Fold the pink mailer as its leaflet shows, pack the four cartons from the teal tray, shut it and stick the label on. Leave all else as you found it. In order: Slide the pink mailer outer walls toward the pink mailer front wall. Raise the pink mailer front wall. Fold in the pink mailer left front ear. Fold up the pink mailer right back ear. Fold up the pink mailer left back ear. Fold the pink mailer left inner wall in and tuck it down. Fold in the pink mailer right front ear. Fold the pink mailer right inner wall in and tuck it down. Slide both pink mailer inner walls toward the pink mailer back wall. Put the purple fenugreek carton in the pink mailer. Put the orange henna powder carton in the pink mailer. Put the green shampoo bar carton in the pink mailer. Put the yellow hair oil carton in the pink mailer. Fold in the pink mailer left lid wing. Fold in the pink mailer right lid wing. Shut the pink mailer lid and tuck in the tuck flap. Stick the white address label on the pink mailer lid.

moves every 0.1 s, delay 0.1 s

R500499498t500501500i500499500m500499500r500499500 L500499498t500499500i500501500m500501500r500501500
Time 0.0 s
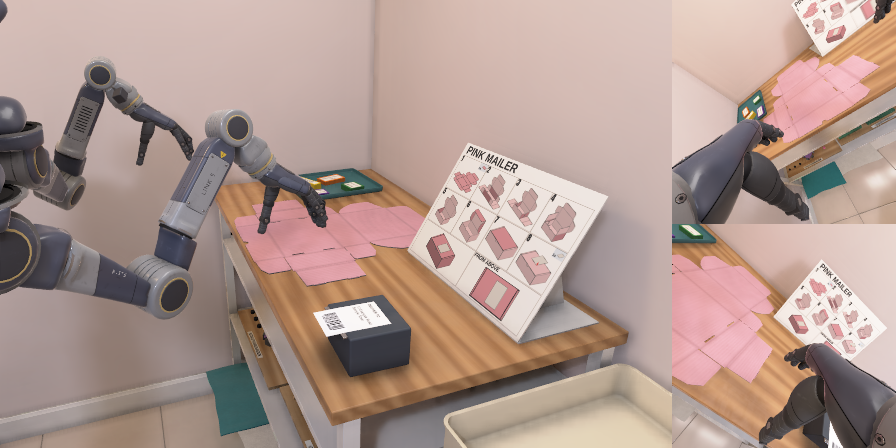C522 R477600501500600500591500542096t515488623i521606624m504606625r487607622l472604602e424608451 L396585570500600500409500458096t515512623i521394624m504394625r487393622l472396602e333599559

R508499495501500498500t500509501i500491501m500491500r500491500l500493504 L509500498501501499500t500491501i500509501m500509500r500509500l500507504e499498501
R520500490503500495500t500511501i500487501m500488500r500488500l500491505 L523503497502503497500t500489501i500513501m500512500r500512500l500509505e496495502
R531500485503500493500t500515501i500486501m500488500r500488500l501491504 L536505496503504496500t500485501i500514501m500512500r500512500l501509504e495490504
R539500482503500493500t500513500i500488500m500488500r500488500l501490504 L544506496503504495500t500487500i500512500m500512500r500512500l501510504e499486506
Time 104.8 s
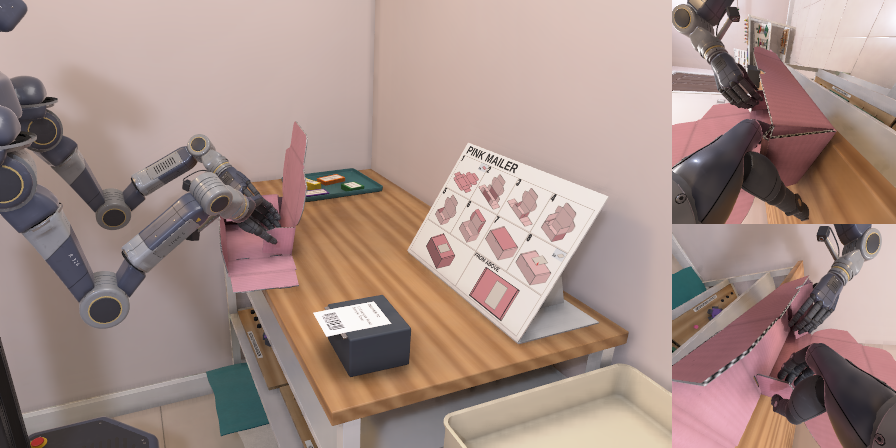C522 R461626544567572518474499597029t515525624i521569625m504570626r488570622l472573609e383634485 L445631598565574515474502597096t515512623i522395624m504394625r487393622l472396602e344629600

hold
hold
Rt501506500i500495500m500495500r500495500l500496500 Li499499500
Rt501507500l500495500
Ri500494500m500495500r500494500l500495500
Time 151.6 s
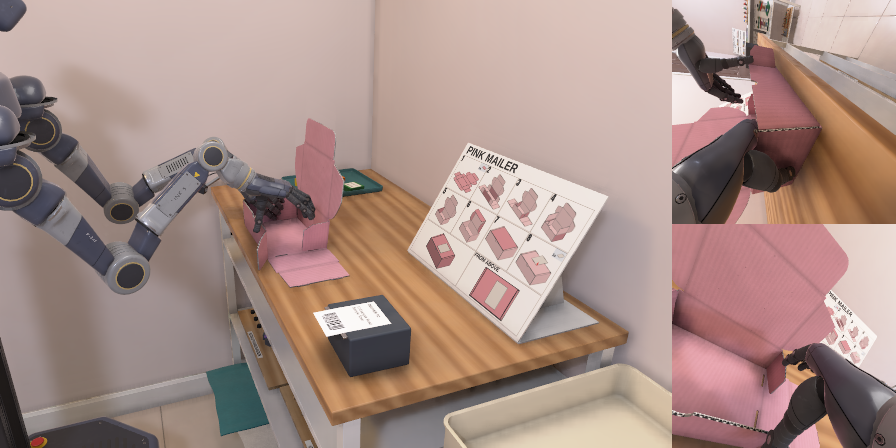C522 R470618550526596505594474520096t511474616i521597626m504609625r488606622l472604603e387626503 L456633603563574522464502593009t515465625i522440627m504442627r488441622l472438609e350625602

hold
Ri500504499
Ri500504499
hold
hold
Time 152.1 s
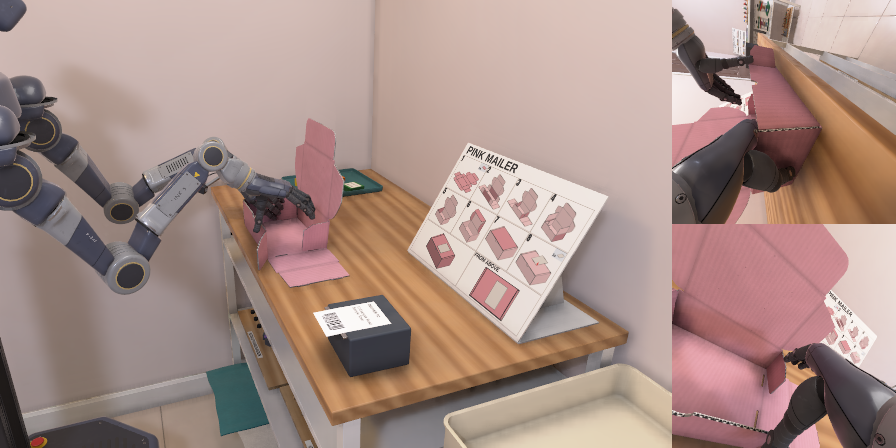C522 R470618550526596505594474520096t511474616i521605624m504609625r488607622l472605602e387626503 L456633603563574522464502593009t515465625i522440627m504442627r488441622l472438609e350625602

R505501501498498506500
R509503503497496511500
R507505502498496508500
R502505500499498503500
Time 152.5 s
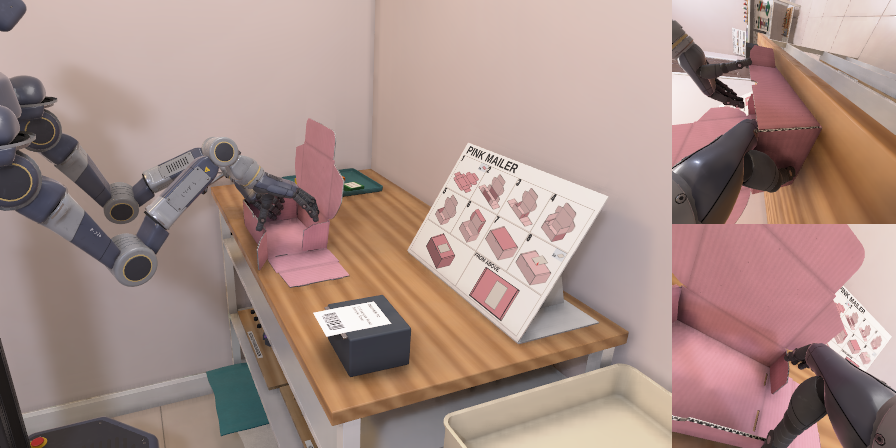C522 R473619551515599503596484525096t511473616i521606624m504609625r488607622l472605602e392622506 L456633603563574522464502593009t515465625i522440627m504442627r488441622l472438609e350625602

R500504499t500498499
R499504500t500497498
R498504499t500496497
R497502499t500496497
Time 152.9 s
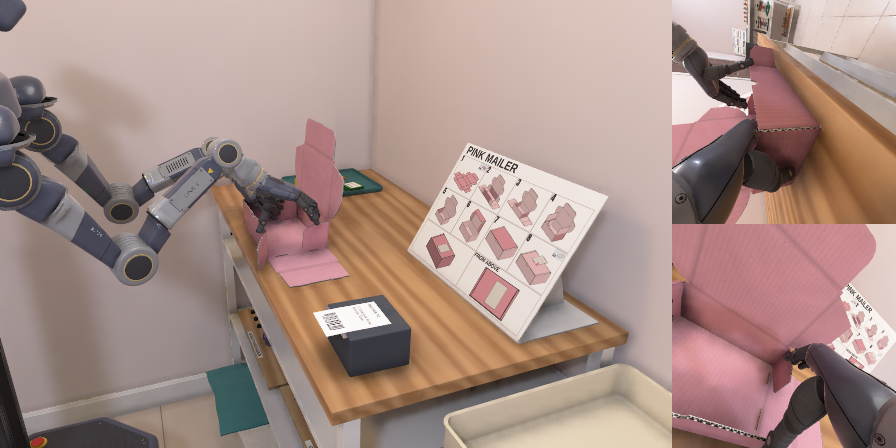C522 R472621551515599503596485525096t510471615i521606624m504610625r488607622l472605602e391622506 L456633603563574522464502593009t515465625i522440627m504442627r488441622l472438609e350625602

R497502498t500499499
R497502498t500502501m501499501
Rt500502502m501496502
Rm500493502
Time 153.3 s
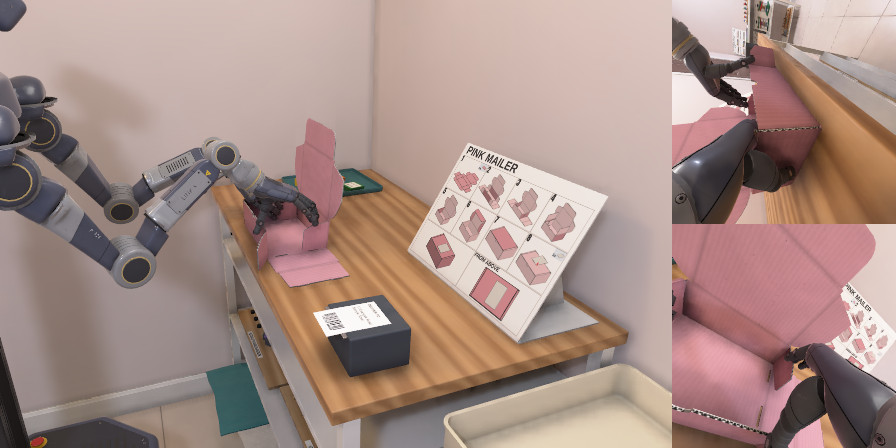C522 R471621551515599503595484525096t511472615i521606624m504613624r488607622l472605602e390623505 L456633603563574522464502593009t515465625i522440627m504442627r488441622l472438609e350625602

Rm500491502
Rt500498499m499489502
Rm499487502
hold
R499502499m499489501
R500500499m499492501
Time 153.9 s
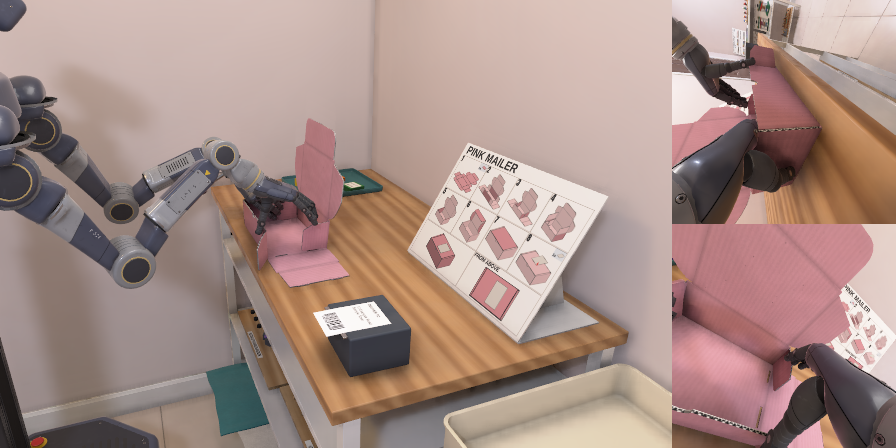C522 R471621551516599503595484526096t511474617i521606624m504608625r488607622l472605602e390623505 L456633603563574522464502593009t515465625i522440627m504442627r488441622l472438609e350625602

R501497500m499495501
R503497501m500501501
R504498502m501508500
R503500501m501508499
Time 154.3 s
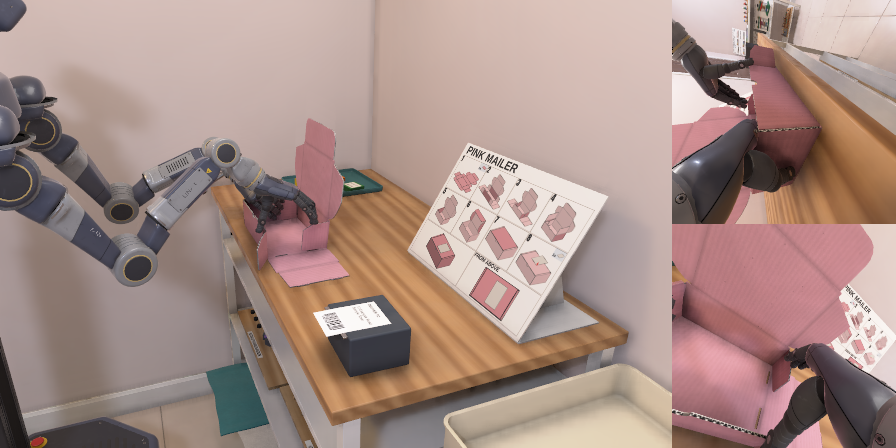C522 R472620551515599503595485526096t511474617i521606624m503604626r488607622l472605602e392622506 L456633603563574522464502593009t515465625i522440627m504442627r488441622l472438609e350625602

R501503500t500497498
Rt500496497m500501499
Rt501496497
Rt502498499m500499500
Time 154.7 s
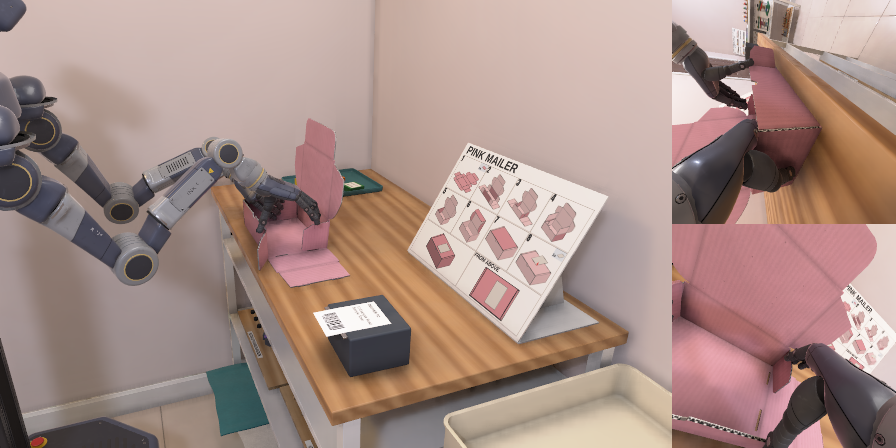C522 R473621552515599503596485525096t511470614i521606624m504610625r488607622l472605602e391622506 L456633603563574522464502593009t515465625i522440627m504442627r488441622l472438609e350625602

Rt500501501
Rt499503502 Lt502490497i500502499m500506497
L500503498t501497499i500501500m500502499
Rt500502501 L500501497t500501500i500499500m500499500r500499500l500499500
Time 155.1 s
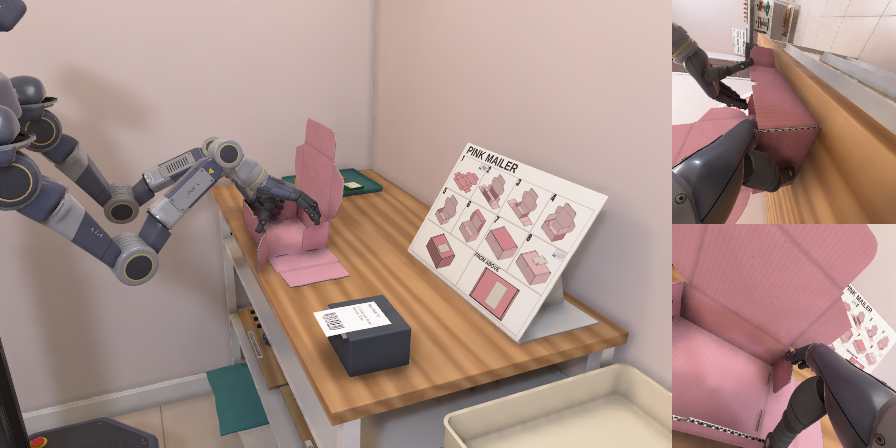C522 R473621552515599503596485525096t511471615i521606624m504610625r488607622l472605602e391622506 L456633603563574522464502593009t515465625i522440626m504442627r488441622l472438609e350625602

R499500499t501502501 L500500497t500502500i500498500m500498500r500497500l500497500
R498500499 Lt500502500i500497500m500497500r500496500l500496500
R497501498 L500499498t500503500i500496500m500496500r500495500l500495500
R497501498 Lt500505499i499495499m501493499r500495500l500495500
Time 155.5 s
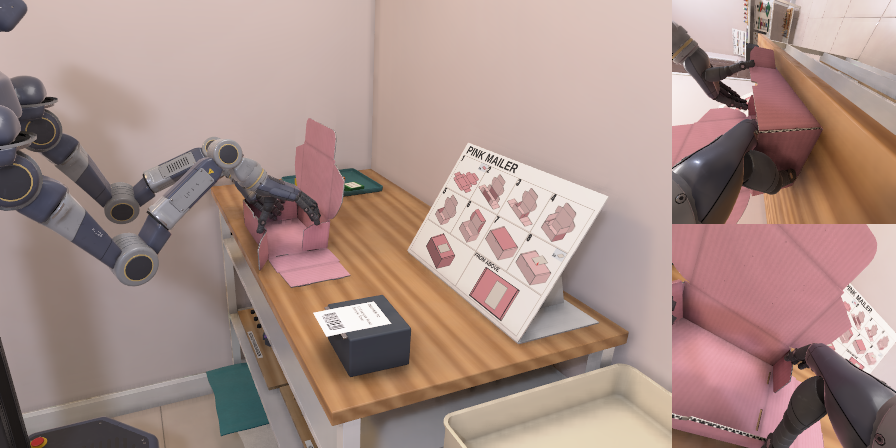C522 R472621552515599503596485525096t511473616i521606624m504610625r488607622l472605602e391623506 L456633603563575522465502593017t515469625i522437627m504438627r488438622l472435609e350625602

R497501498m501498499 L502498500500499497500m501495498r500498500l501499500
Rm501496500 L505497501500498494500t500502499i499498498m500498498
R498501499m501494500 L506497501500497494500t500499499i500501498m500501499
Rm500493501 L505497501500497494500t500498500i500502499
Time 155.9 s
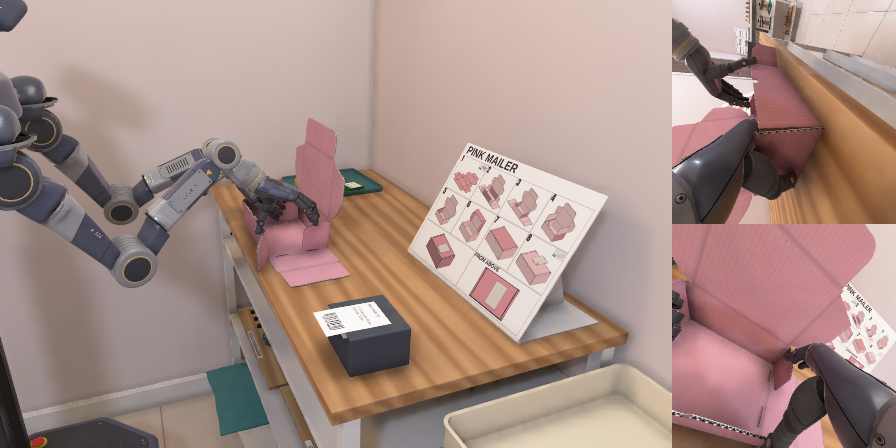C522 R472621551515599503595485525096t512473616i521606624m505611624r488607622l472605602e390623505 L458632603566571523463505593025t515473624i521432625m504434625r488435622l473433609e349626601

Rm499492502 L503498501500498496500i500503499
Rm499493503 Lt501489497i500503499m500502499r500502500l500502500
Lt502476492i500510498m500506498
Lt502479493i500508498m500505498
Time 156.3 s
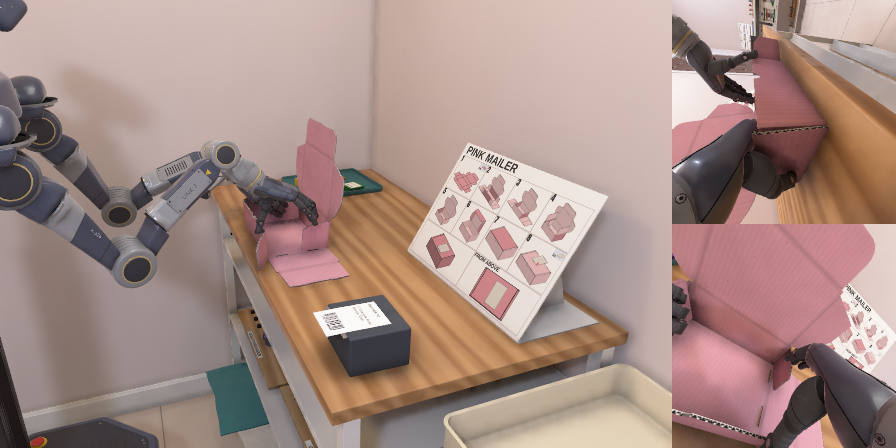C522 R471621551515599503595484525096t512473616i521606624m504608625r488607622l472605602e390623505 L459632603569568524461506592022t515471624i521433624m504435625r488435622l473433609e349627600

Rm500503499 Lt501485495
Rm501505499
Rm501507498 Li499503500m500503500r500503500l500502500
R500500499m501505499 Lt500491497i500501500m500502500
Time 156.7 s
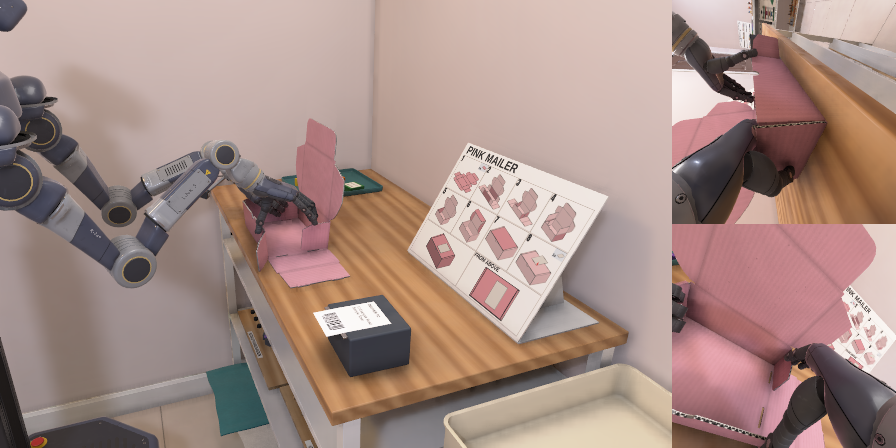C522 R471621551515599503595484526096t511473616i521606624m504611624r488607622l472605602e390623505 L459632604568569525460506592010t516464622i521439623m504439624r488437622l473435609e349627600

R501496499m501501500 Lt500493498l500502500
R503494500500500501500m500497501 Lt499497500i500498501m500500501
R504495501500499502500 Lt499499500i500497501m500499500l500501500
R503499501500498503500m499496501 L499499499t499500500i500496501m500499500
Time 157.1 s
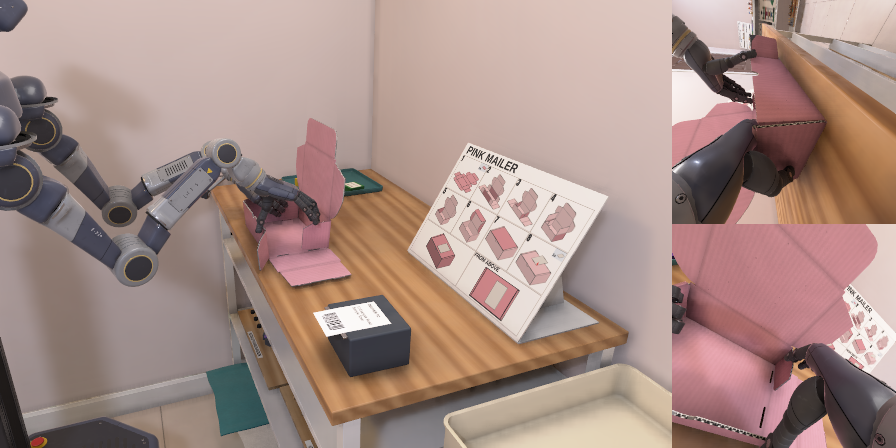C522 R472620552514599503596486526096t512473616i521606624m505613624r488607622l472605602e392621506 L459632603568569525461506592011t515465623i521438624m504439625r488439622l472437609e349627600

R502503500 Lt499501500m500499500
R500504499500500500500t501500500 Lt499501500
R499505499t501501501 Li500498500
R498506499 Li500499500l500501500
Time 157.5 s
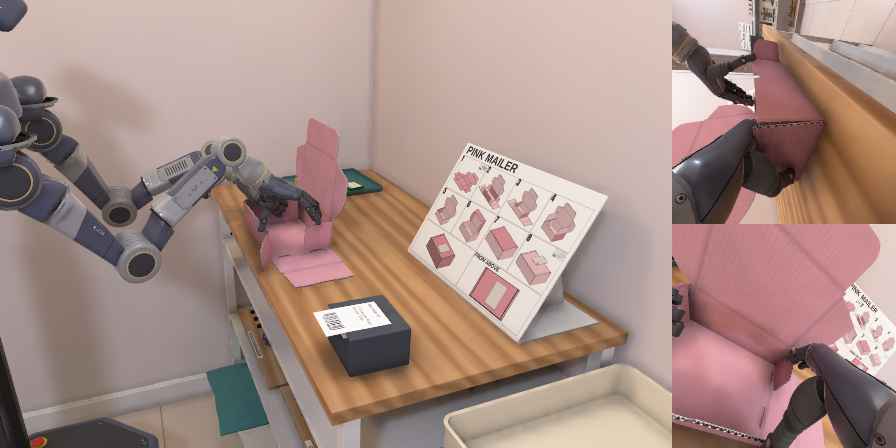C522 R473620552512599503595487527096t512473616i521606624m504611625r488607622l472605602e392621506 L459632603569569525461506592017t515468624i521435625m504437625r488439622l472438609e349627600

R497507498m500497501
R496507498m501495501 Lt500500501i500500501
R496507498m501492502
R496506498m501488503 Lt501500500r500501499
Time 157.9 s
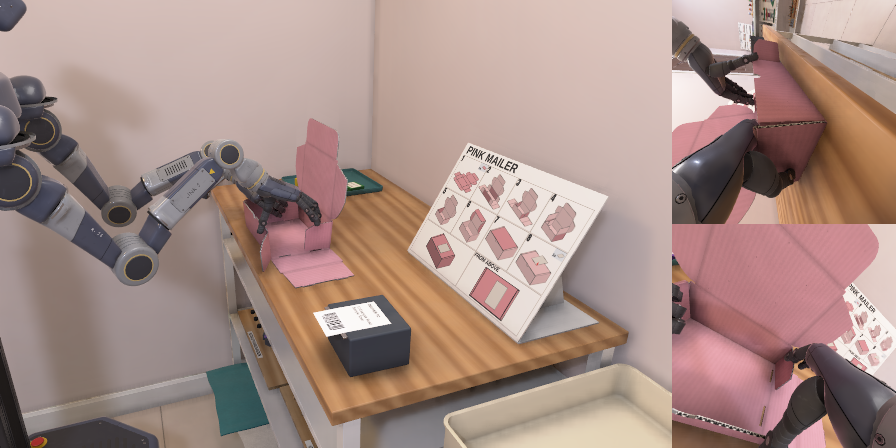C522 R472621551514599503595486527096t513474617i521606624m504614624r488607622l472605602e391622505 L459632603569569524461506592018t514468624i521434625m504437625r488439622l472439609e349627600

Rm500485504
Rm500486504
Rm499489503
Rm499492502
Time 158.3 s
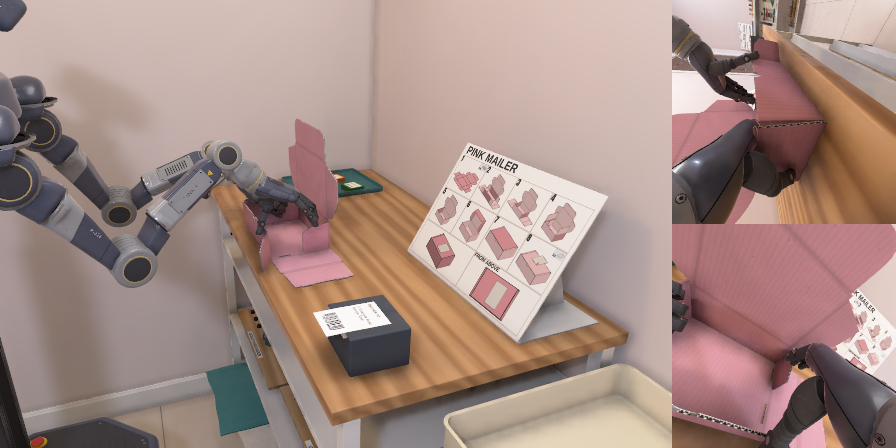C522 R472621551514599503595486527096t513474617i521606624m504607626r488607622l472605602e391623505 L459632603569569524461506592018t515468624i521434626m504437625r488439622l472439609e349627600

Rm499496501
Rm499499500
Rm500502499 Lt500501500
Rm501504498
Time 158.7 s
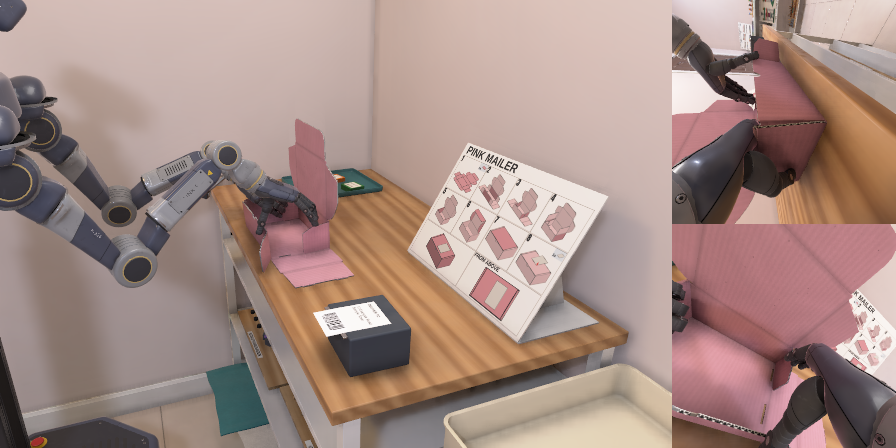C522 R472621551514599503595486527096t513474617i521606624m503607626r488607622l472605602e391623505 L459632603569569525461506592018t515468624i521434626m504437625r488439622l472439609e349627600

Rm502505498
Rm503506498 Lt500503500i500501500m500498500r500495500l500494500
R500503500m503503500 L501500500500499500500
R501502501m502497503 L502501500r500495500
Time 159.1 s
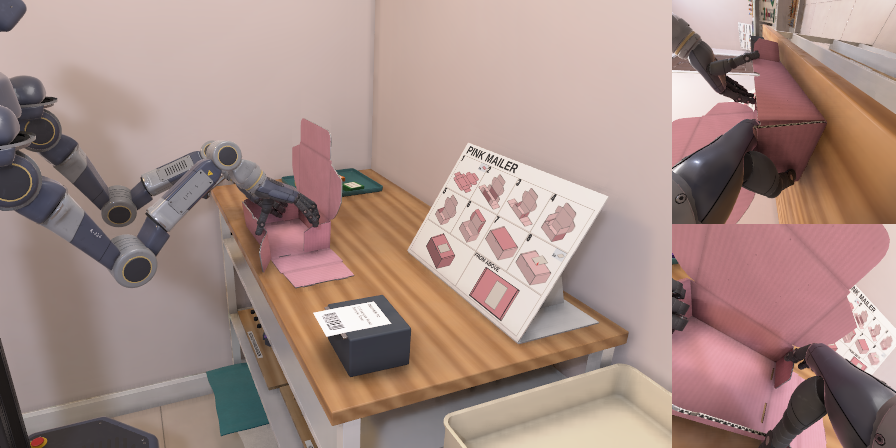C522 R472622551514599503595486527096t513474617i521606624m505616622r488607622l472605602e391623505 L459632603568569525461506592020t515470624i521434626m504436625r488437622l472436609e349627600

Rm500490505 L502501500500499499500r500499500
R502502500m499489505 L502501500500498499500i500502499
L501504499
Rt501502501m499493503 L501507499
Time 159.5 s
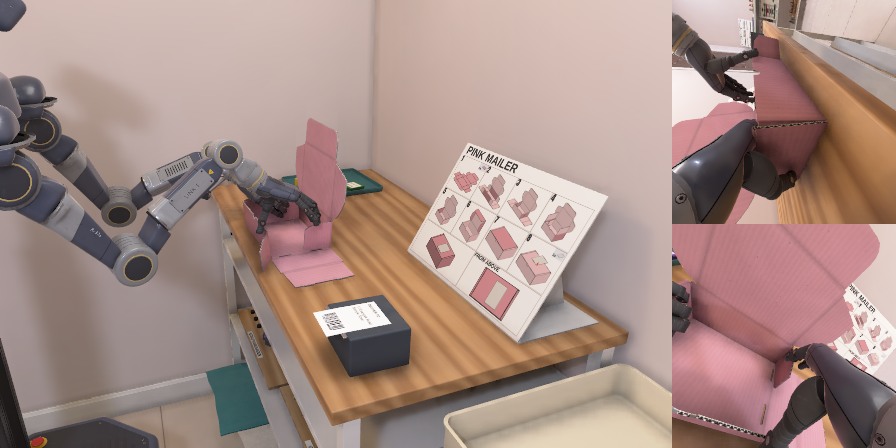C522 R472621552514599503595486527096t513474617i521606624m505613625r488607622l472605602e392622506 L460632604568568526458507591022t515471624i521434625m504435625r488434622l472433609e349627600

L500510500i500502500
L500513500
L500516500
L500519501
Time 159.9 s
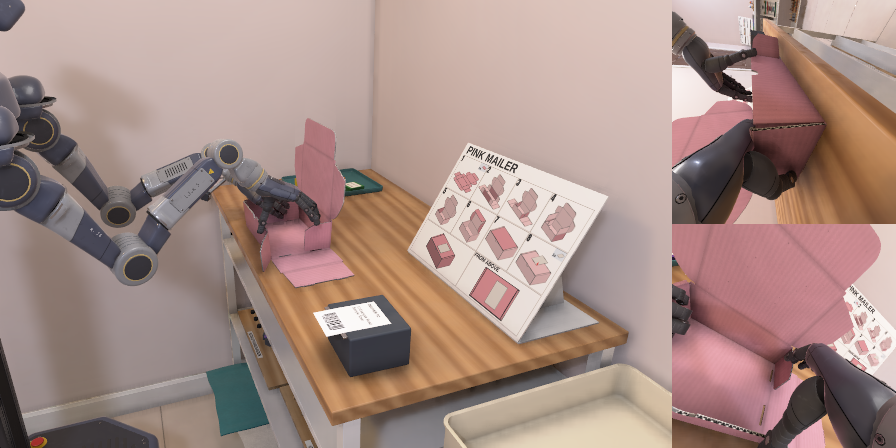C522 R472621551514599503595486527096t514475618i521606624m505612626r488607622l472605602e392622506 L460633603567569526458507590021t515471624i521436625m504435625r488435622l472433609e349627599

L500518501
Li500499500
hold
hold
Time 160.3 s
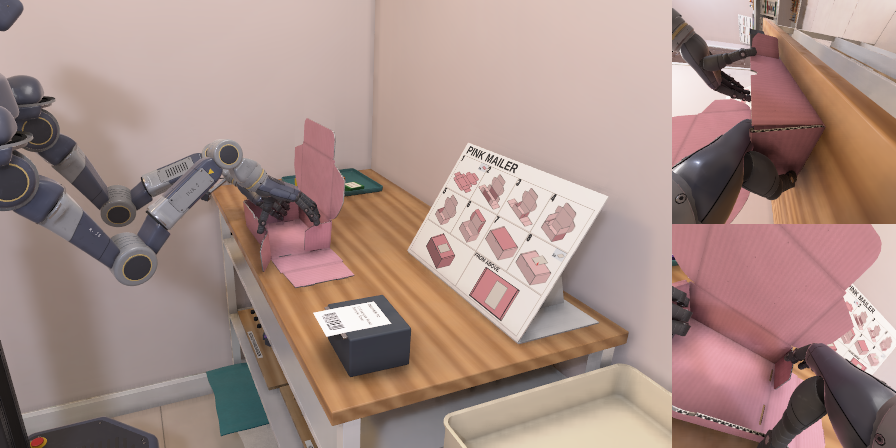C522 R472621551514599503595486527096t514476618i521606624m505613626r488607622l472605602e392622506 L460634603566571526457507590021t515471624i521436625m504435625r488435622l472433609e350627600

R500505502499503502500 L501511501t500508500i500491500m500492500r500492500l500491500
R499505503499505502500 L501505501t500515500i500484500m500485500r500485500l500485500
R499505504499505502500 L501501501i500486500l500486500
R499505503500505502500t502501500 L501498501502501496500t500509500
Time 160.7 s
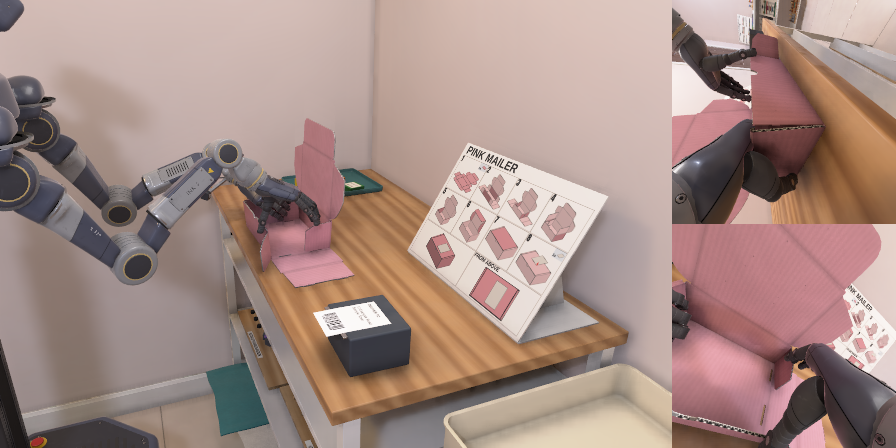C522 R472621552514599503596486523096t513476617i521606624m504612626r488607622l472605602e391622507 L460634603566571526458506590041t515481624i521424625m504425625r488424622l472422610e350627600

R498506502500506503500 L500499500r500497500
R498506502499506503500 L500500500
hold
L500502500
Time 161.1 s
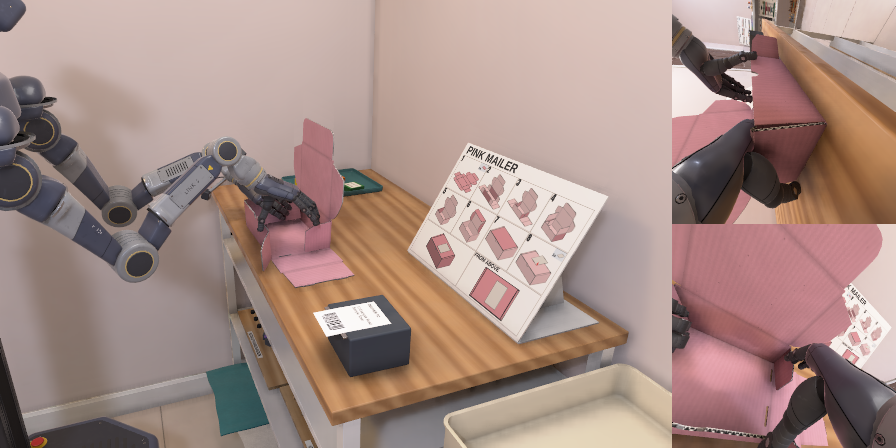C522 R472621553514599502598486515096t513476617i521606624m504612626r488607622l472605602e391621508 L460633603567569526458506591052t515487624i521419625m504420625r488419622l472417610e349627600

L500506500
L500510500
L499513500
L499516500
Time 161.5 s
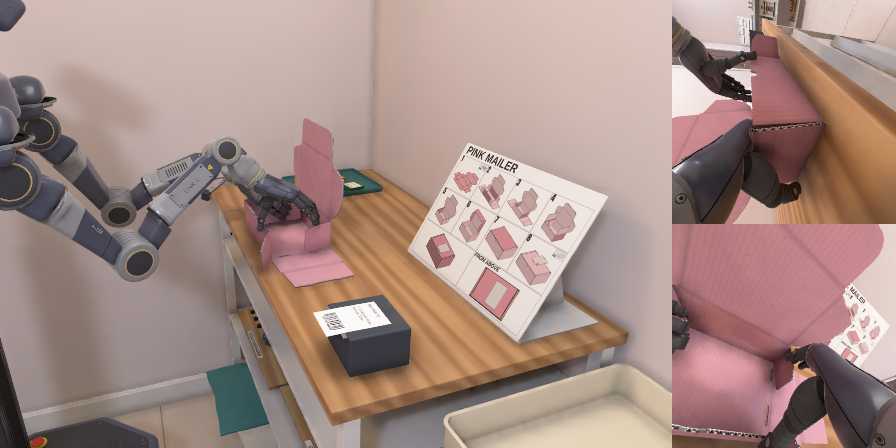C522 R472621553514599501598486515096t514476617i521606624m505613626r488607622l472605602e391621508 L460633603567569526458506590052t515487624i521419625m504420625r488419622l472417610e349627600

Rt501501501 L500519500
Rt502501501 L500520501
hold
hold
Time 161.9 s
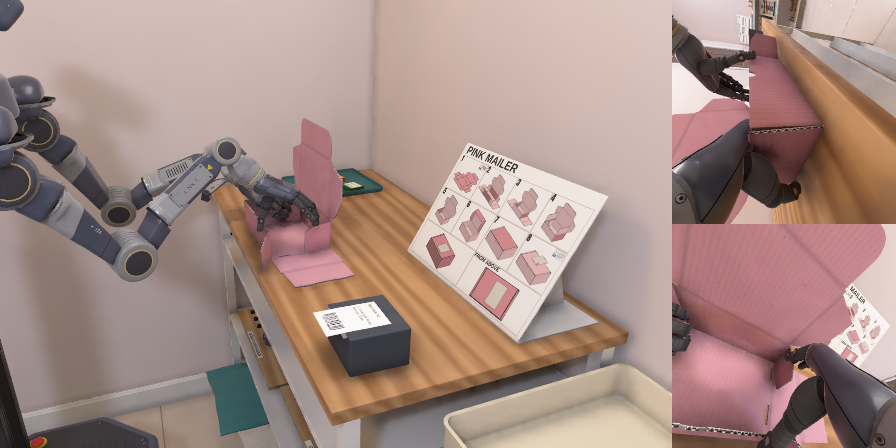C522 R472621553514599502598486515096t515476618i521606624m505612626r488607622l472605602e391621508 L460634603566571526457506590052t515487624i521420625m504420625r488419622l472417610e350627599

L500517502
Rt500501501
hold
hold
L500508502t500491500i500508500m500508500r500508500l500507500
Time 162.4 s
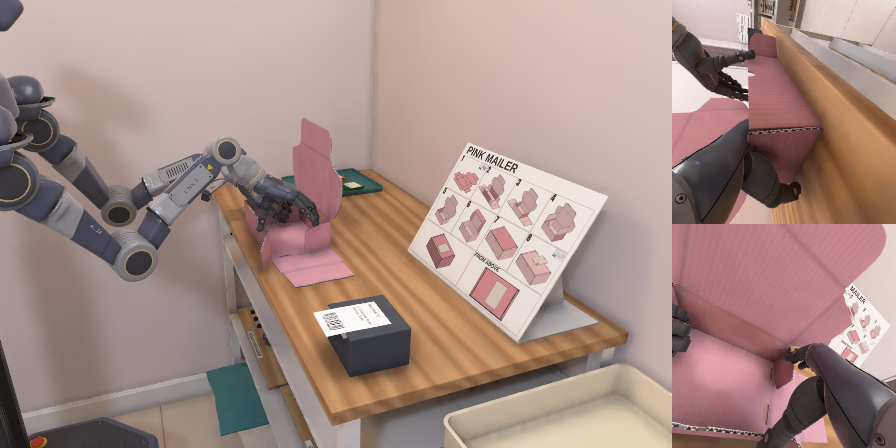C522 R472621553514599502598486515096t515476618i521606624m505613626r488607622l472605602e391621508 L460635603565571527457506590052t515487624i521420625m504420625r488419622l472417610e350627600

L500500503t500487500i500512500m500512500r500512500l500511500
L500495503500502496500t500488500i500512500m500512500r500512500l500511500
L499492503498502497500t500498500i500501500m500499500r500504500l500504500
L499494502498501498500t501488497i500505498m500499499
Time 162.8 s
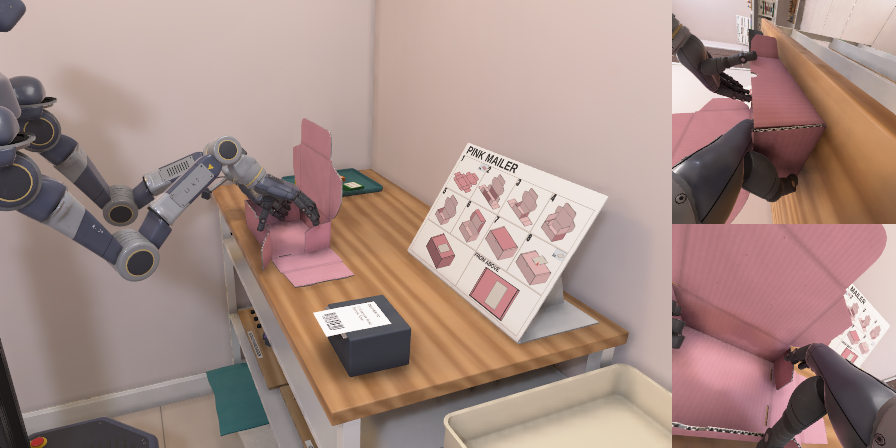C522 R472621553514599501598486515096t515476618i521606624m504611626r488607622l472605602e391621508 L460633604565571526458506590030t515475624i521430626m504431625r488431622l472428610e350626600

R498506499500500502500m501496501 Lt503474491i499512496m500503498
Lt504464484i499520494m500509497
Lt503473487
Lt503474487i500517494m500511497r500506500l500506500
